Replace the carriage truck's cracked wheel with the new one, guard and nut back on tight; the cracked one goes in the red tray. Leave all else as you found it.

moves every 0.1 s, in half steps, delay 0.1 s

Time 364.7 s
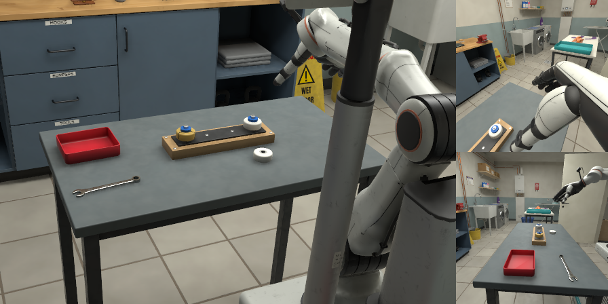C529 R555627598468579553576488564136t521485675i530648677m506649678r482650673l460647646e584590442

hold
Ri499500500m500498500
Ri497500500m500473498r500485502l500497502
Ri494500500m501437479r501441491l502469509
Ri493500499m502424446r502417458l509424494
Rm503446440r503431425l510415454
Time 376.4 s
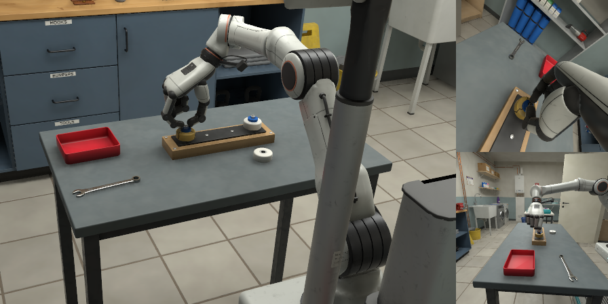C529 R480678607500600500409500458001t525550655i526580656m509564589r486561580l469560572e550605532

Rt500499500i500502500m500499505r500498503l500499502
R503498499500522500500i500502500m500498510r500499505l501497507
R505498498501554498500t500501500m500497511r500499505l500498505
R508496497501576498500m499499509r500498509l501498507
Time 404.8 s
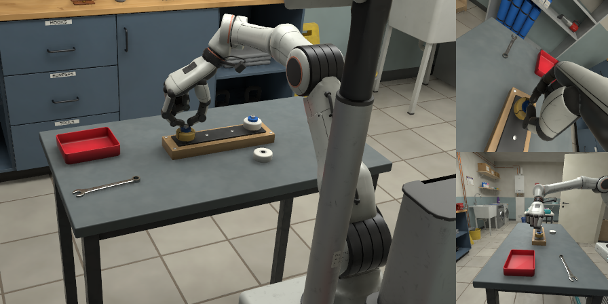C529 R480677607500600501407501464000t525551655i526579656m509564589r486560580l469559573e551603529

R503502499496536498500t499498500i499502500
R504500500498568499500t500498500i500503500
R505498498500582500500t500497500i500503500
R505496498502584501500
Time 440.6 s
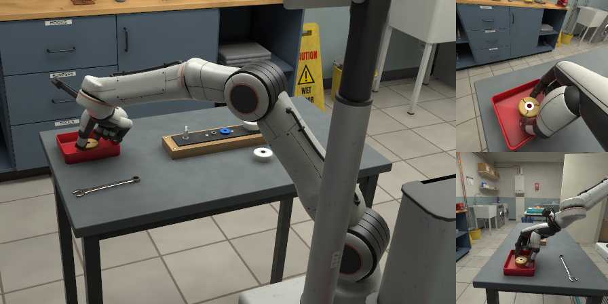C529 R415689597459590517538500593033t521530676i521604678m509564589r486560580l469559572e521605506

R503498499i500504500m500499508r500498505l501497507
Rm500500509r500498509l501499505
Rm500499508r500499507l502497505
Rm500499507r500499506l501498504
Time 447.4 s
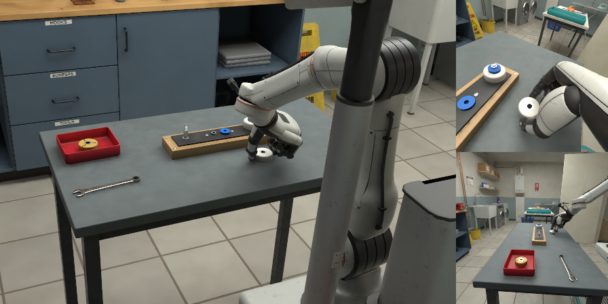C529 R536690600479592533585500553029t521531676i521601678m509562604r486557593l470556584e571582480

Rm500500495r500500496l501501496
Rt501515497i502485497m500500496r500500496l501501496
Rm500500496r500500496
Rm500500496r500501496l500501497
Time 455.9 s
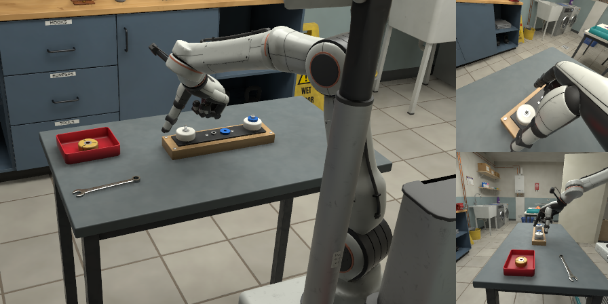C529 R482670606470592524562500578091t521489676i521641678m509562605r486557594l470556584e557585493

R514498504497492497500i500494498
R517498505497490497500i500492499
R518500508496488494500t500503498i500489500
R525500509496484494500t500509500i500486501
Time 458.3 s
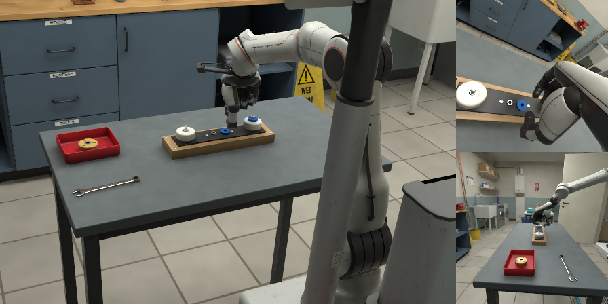C529 R511677617500600499494501600020t524538655i524596656m508562606r486557594l470556585e564585496

R501508498
R503506499
hold
R501500498
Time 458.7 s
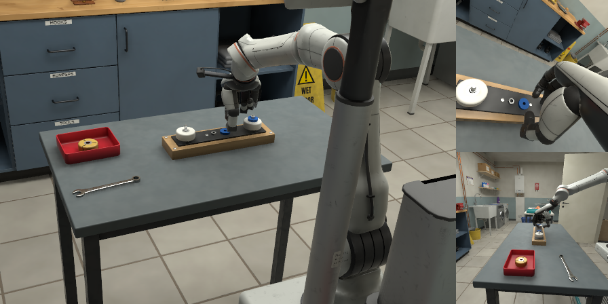C529 R511680617500600500495500600020t524538655i524595656m508562606r486557594l470555585e564585496

hold
hold
R498508504
R494520508
R492524509
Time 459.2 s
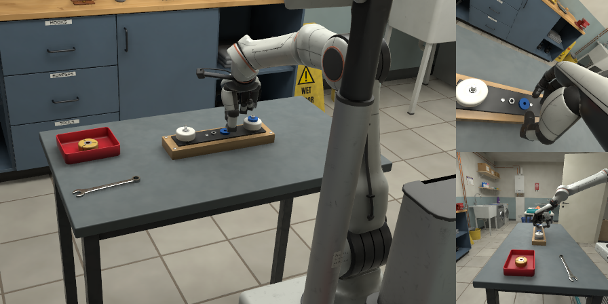C529 R511681617500600500495500600020t524538655i524595656m508562606r486557594l470555585e563585497

R493520506
R497516503
R500514500
hold
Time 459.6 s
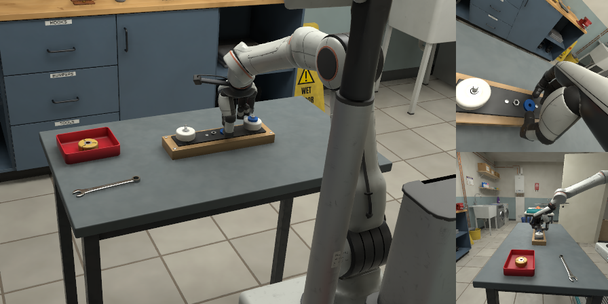C529 R509686619500600499495501600020t524538655i524595656m508562606r486557594l470555585e562586500

hold
hold
Rt500503500i500497500
Rt501505500i501495500
hold
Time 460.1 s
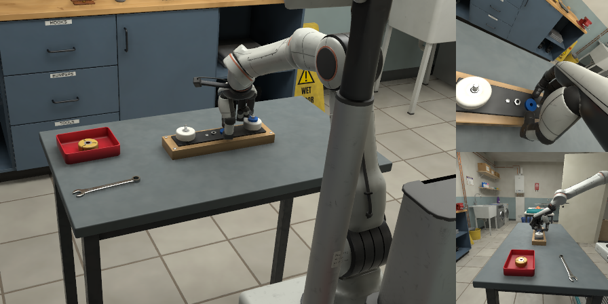C529 R509687619500600500495500600020t524538655i524595656m508562606r486557594l470555585e561586501

Ri500495500
Rt500502500i500495500
Ri500495500
Rt500502500i501495500
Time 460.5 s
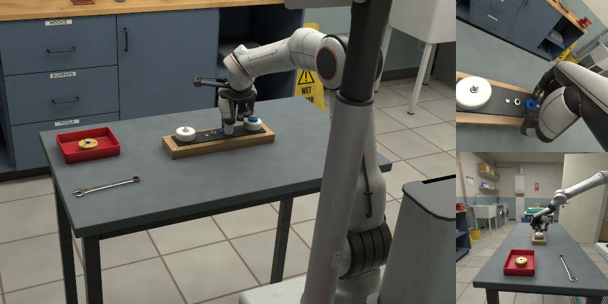C529 R509687619500600500495500600011t525543655i525589657m508562605r486557594l470555585e561586500

Rt500499500i500499500
Rt500501499i500498499m500500499r500500498l500500498
Rt500503498i500497498m501500495r500500496l500500496
Rr500500496l501500496
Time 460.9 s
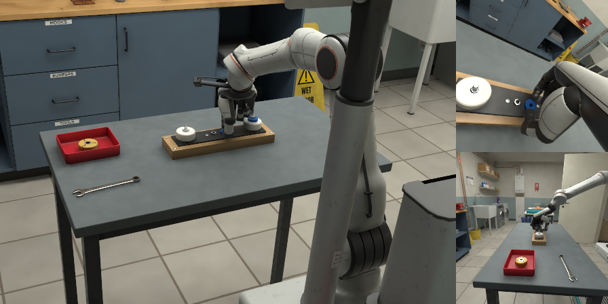C529 R509687619500600500495500600010t524543655i525587657m508562605r486557594l470555585e561586500

Rt500504499i500496499m500500495r500500496l501501496
Rt501505499m500500496r500500496l501501496
Ri501495499m500500496r500500496
Ri501495498m500500496r500501496l500501497
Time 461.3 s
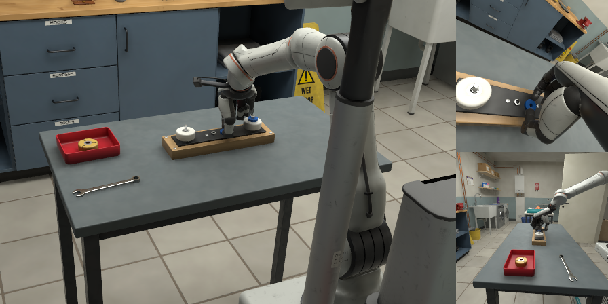C529 R509687619500600500495500600009t524544655i525586657m509562599r486557588l470556579e561586500

Rm500500496r500501496l500501497
R503490499m500500496r500501496l500501497
R503478499m500500496r499501496l500501497
R501456498
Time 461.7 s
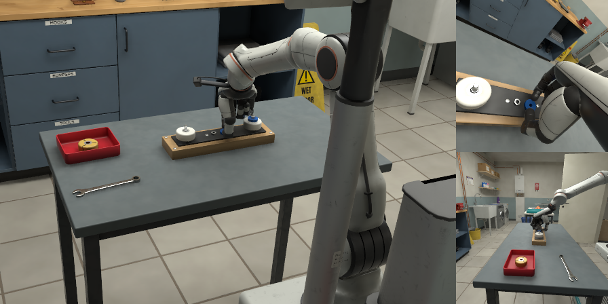C529 R510686619500600500495500600009t525544655i525586657m509562593r486558583l470558575e562586500

R495440496500498500500m500501497r499502498l500501498
R476438490500490500500
R454450480501482498500
R432470470500474500500m500501499r500502499
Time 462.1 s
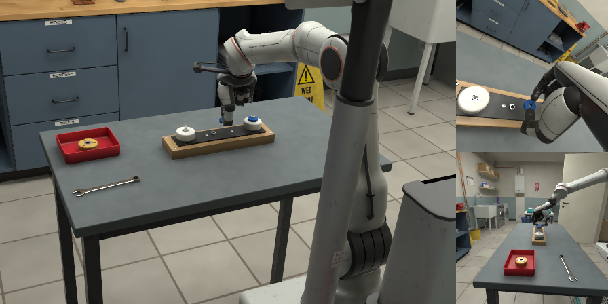C529 R507676618500600500492500600009t525544655i525586657m509563589r486559580l469559573e563585497

R418488462500470500500
R412498462500468500500
R418500464499470502500
R444510473498480504500
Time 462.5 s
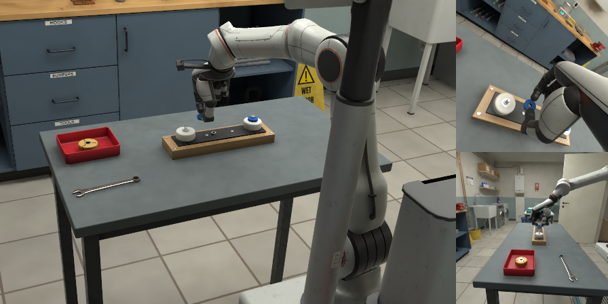C529 R490672611501600501470500596010t525544655i525586657m509564589r486561579l469559572e561585496

R473516486498490504500
R492512494
R499502497499498502500
hold
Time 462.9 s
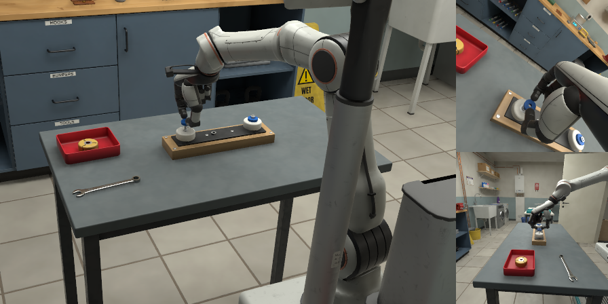C529 R482674607501600500461500592010t525544655i525586657m509564589r486561579l469559572e559586497

hold
R503506499
R502514501
R502518501
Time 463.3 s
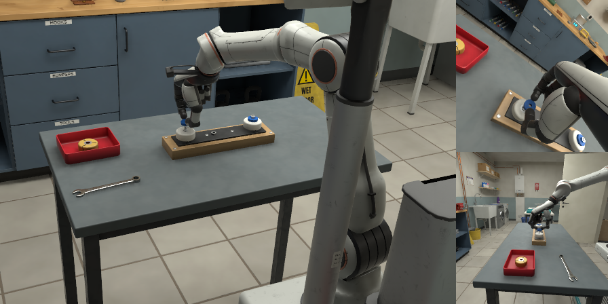C529 R482675607500600500460500592010t525544655i525586657m509564589r486561579l469559572e559586498

R503516499
R503516499
R503516499
hold
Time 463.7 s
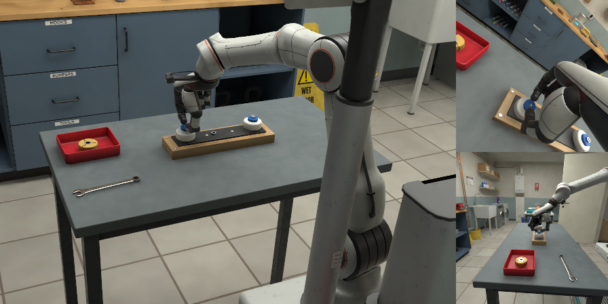C529 R482679607500600500461500592010t525544655i525586657m509564589r486561579l469559572e558586499

hold
Rt500504499i500497499
Rt500501500i500499500
Rt500499500i500501500
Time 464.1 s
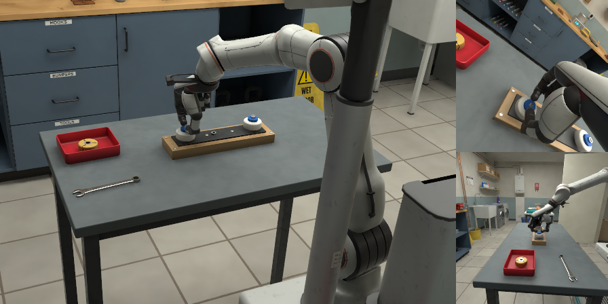C529 R482680607500600500461500592010t525543655i525586657m509564589r486561579l469559572e558586499

Rt500498500
Rt500497500i500503500
Rt500497500i500503500
Rt500495500i499507500m500499503r500499502l500499502
Rt500497500i499506500m500499508r500496505
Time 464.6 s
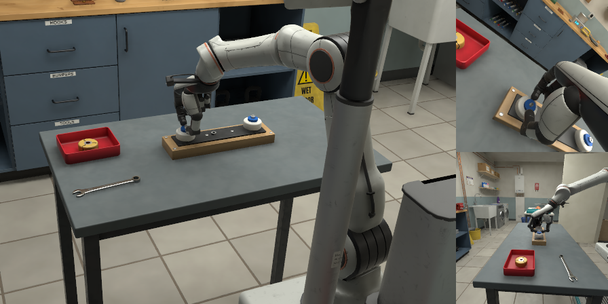C529 R482680607500600500461500592015t525540655i525589657m509564589r486561580l469559572e558586499

Rm500499508r500497509l501497507
Rm500500509r500500506l501499505
Rt500501500m500500508r500500504l501499503
Rm500499507r500500503l500500502
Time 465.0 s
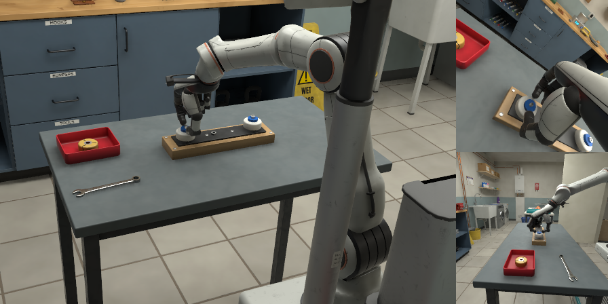C529 R482680607500600500461500592019t525538655i524595657m509563599r486558588l469557579e558586499

R503496499t500505500i500497500m500499505r500499506l501499506
R503482499t500505500i501495500
R506468501i501495500
R529462508502492501500t500502500i501495500
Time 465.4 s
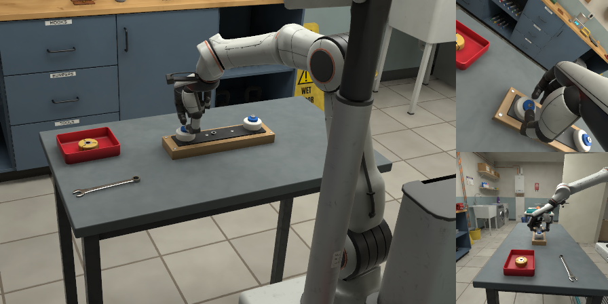C529 R482678607500600500461500592012t525542655i525591657m509561606r486557594l470556584e558586498

R554468517500486500500
R575482524499482502500t500502500i500498500
R582498527499478502500t500499500
R575514524500480500500t500501499i500497499m500500498r500500499l500500499
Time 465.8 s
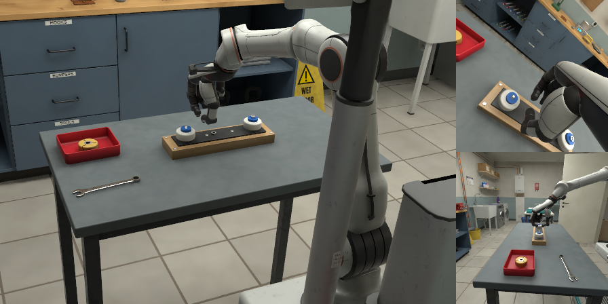C529 R494673612500600500450500587009t525544655i525587657m509561606r486557594l470556585e562585497

R556526516500486500500i500499500m499500500r499500500l501500500
R532532507t500502499i500499499r500500499l501500500
R512526503500498500500t500502500i500501500r500500501l500500501
R503514499
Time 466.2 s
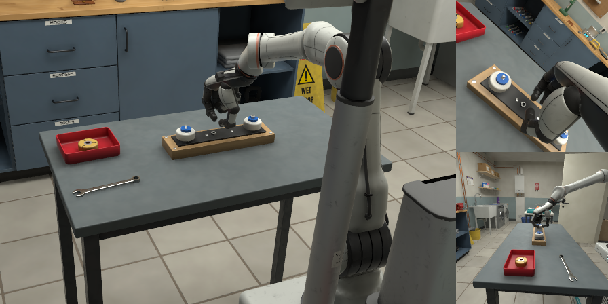C529 R504679615499600500442500582007t525545654i525586656m508561605r486557594l470556584e565585499

hold
hold
Rr500500499
R501500498
R495508502
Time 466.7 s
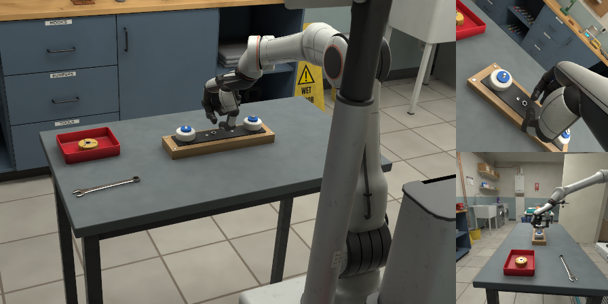C529 R504680615500600500442500582006t525546654i526587656m508561606r486557594l470556585e565585499

R488518503
R488524503
R493522501
R498518499
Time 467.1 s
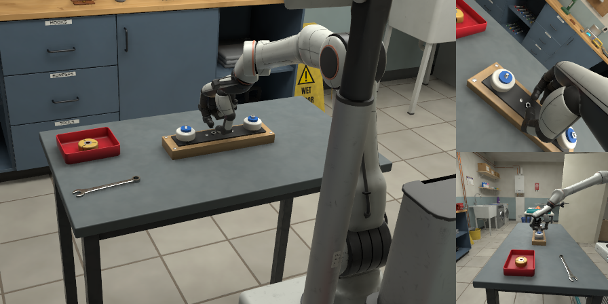C529 R501684616500600500442500582006t525546654i526587656m508561606r486557594l470556585e563586502

R499514497
hold
hold
hold
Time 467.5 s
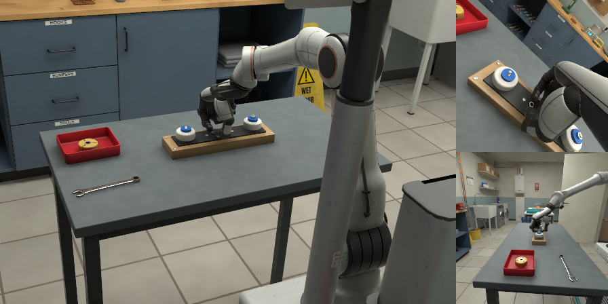C529 R501687616500600500442500582006t525546654i526587656m508561606r486557594l470556585e563587503

Rt499505500i500496500
hold
Rt500504500i500495500
Rt500503500i500495500
Ri500495500m500501500
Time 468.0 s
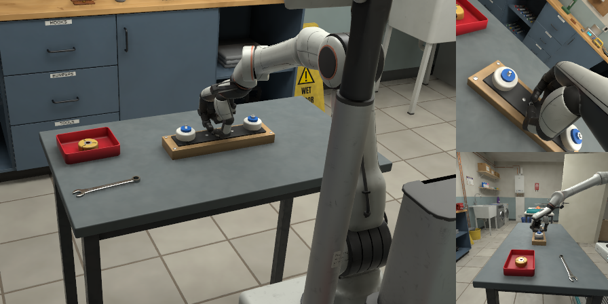C529 R501687616500600500442500582000t524551654i526583657m508561605r486557594l470556585e563586503

Rt500503500i500495500
Rt500499499i500499499
Rt501502499i501497498m500500498r500500498l501500498
Rt501503498m500500495r500500496l501501496
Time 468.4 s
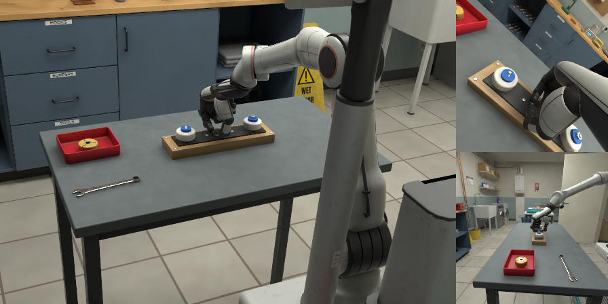C529 R501687616500600500442500582000t524552655i526581657m509562605r486557594l470556585e563586503

Ri501496499r500500496
Rm500500495r500500496l501501496
Rm500500496r500500496l501501497
Rm500500496r500501496l500501497
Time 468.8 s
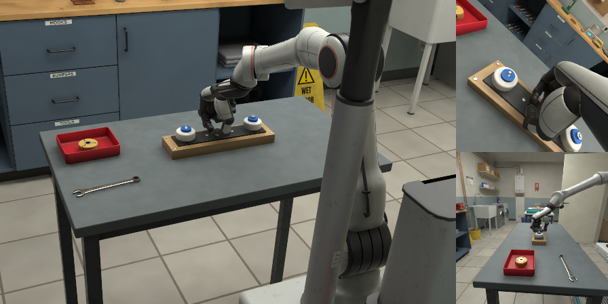C529 R501687616500600500442500582000t524552654i526580657m509562599r486557589l470557581e563586503

Ri500497498m500500496r500501496l500500497
Rm500500496r500501496l500501497
hold
Rm500501498r499502498l500501498
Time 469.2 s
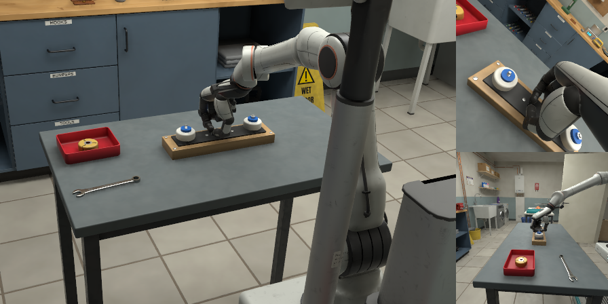C529 R501687616500600500442500582000t524552654i526580657m509562594r486558584l470558576e563586503

R502492501
R502482501
R503462499
R501448498500498500500
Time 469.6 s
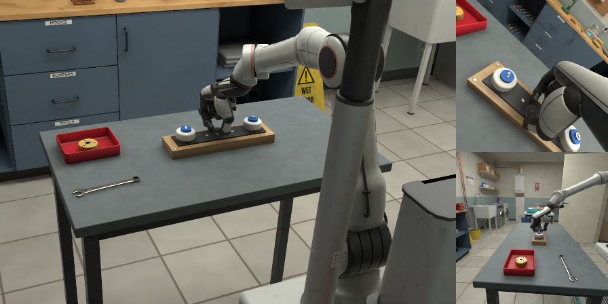C529 R501685616500600500442500582000t524552654i526580657m509563592r486559582l469559575e563586502

R495444496501484498500
R488448493500468500500
R481464489498456499500
R478480490498448499500
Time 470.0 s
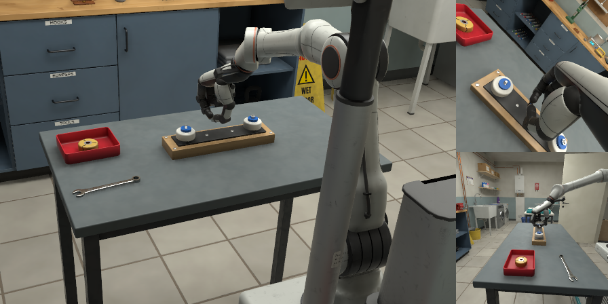C529 R499674615500600501433500574000t524552654i526580657m509563592r486559582l469559575e564586501

R474494489497440501500
R471498487497434503500
R467500486497428501500
R465500485497422501500
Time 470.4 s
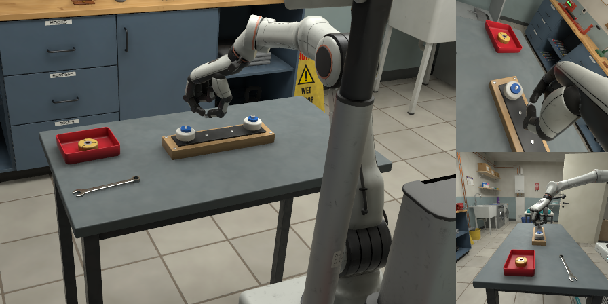C529 R494672613501600501408501539000t524552654i526580657m509563592r486559582l469559575e562589509

R466500483497418501500
R464502482497416501500
R464502482496418500500
R465502485494424499500
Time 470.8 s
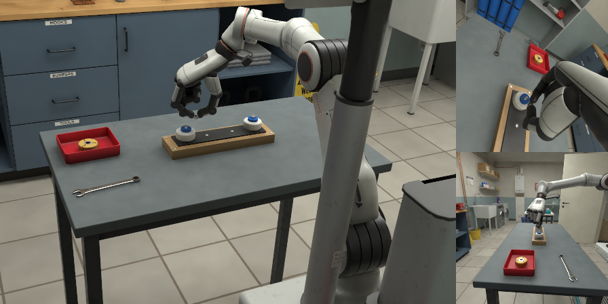C529 R486671609501600502402501478000t524552654i526580657m509563592r486559582l469559575e555598524

R476510490494446499500
R488518493496470500500
R496514494496486498500
R499506497498496499500
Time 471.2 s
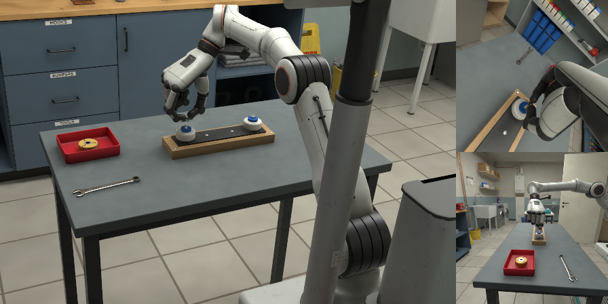C529 R480673607500600501420500440000t524552654i526580657m509563592r486559582l469559575e547611536

hold
hold
R503506499
R504512500t501506498i501495498m500501499r500501498l500500499
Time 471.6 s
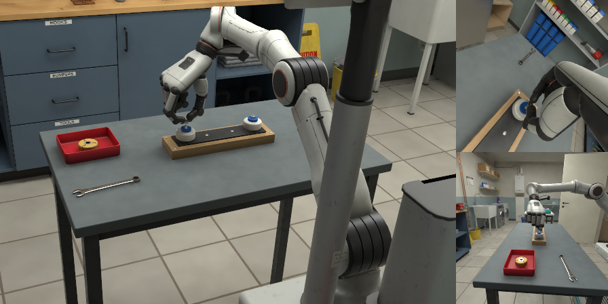C529 R480674607500600500421500439000t524552654i526580657m509563592r486559582l469559575e546612537

R503514497m500501498
R503510497t501506497i501494497r500501498l500501498
R503504499m500500498
Rr500501499
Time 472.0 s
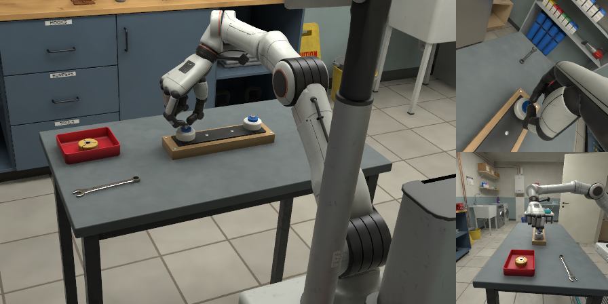C529 R480677607500600500421500439000t524552655i526580657m509564590r486560580l469559573e546612537

hold
hold
R502502501500532500500
R504502502500564500500
R504500500502578501500
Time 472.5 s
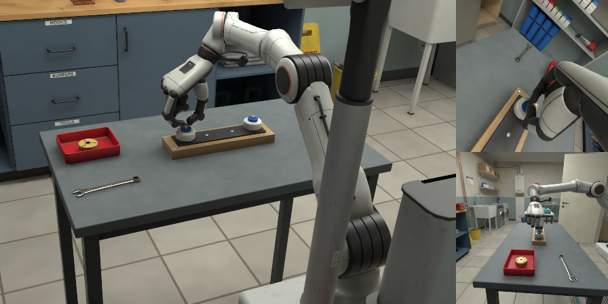C529 R480677607501600499412500452000t525552654i526580656m509564589r486561580l468560572e548609535

R506500501502584501500
R507500499504584502500
R505500498504582502500
R505500498504576502500
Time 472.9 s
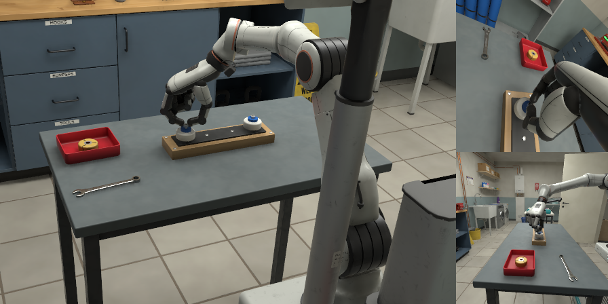C529 R481677607501600498401501512000t525552654i526580656m509564589r486561580l468560572e555595519

R506500496504568502500
R506500496504562500500
R506500496503554499500
R503500497503550499500
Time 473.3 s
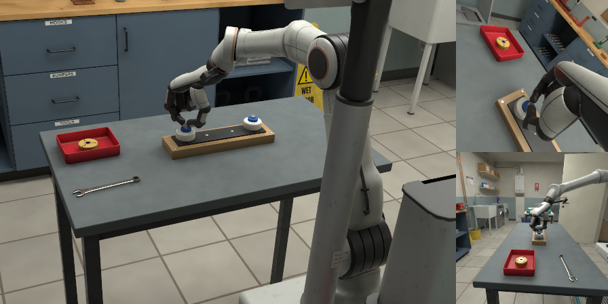C529 R481677607500600498419501558000t525552654i526580656m509564589r486561580l468560572e559588506

R503500497503548499500
R504500495503546499500
R504500495503544499500
R502500496503544499500
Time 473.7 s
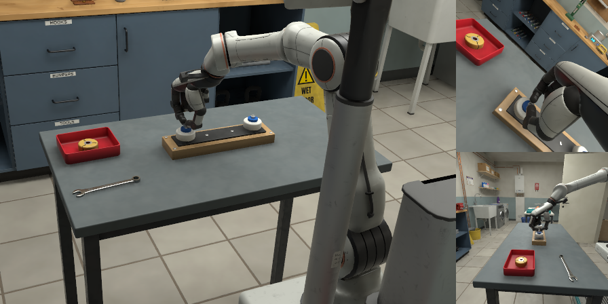C529 R482677607499600499445501583000t525552654i526580656m509564589r486561580l468560572e559586500

R502500496501546498500
R502500495501550498500
R502500495501554498500
R502500495501564498500
